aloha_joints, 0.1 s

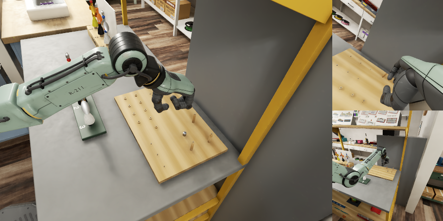R joints 23 30 83 6 -75 -9, 732 -233 117, 4 0 -100, 97 -24 4, 9, tips 22 36 129, 23 77 131, 8 53 89, -13 48 80. Torso joints 720. Base. Camera 408 -553 570, 48 51 -72, 77 -64 6
[0.403, 0.525, 1.451, 0.111, -1.304, -0.153, 0.08, 0.022, 0.036, 0.129, 0.023, 0.077, 0.131, 0.008, 0.053, 0.089, -0.013, 0.048, 0.080, 0.720, 0.000, 0.000, 0.000]

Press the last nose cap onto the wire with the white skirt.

[0.437, 0.567, 1.289, 0.109, -1.167, -0.159, 0.08, 0.022, 0.035, 0.129, 0.023, 0.077, 0.130, 0.008, 0.053, 0.089, -0.013, 0.049, 0.079, 0.720, 0.000, 0.000, 0.000]
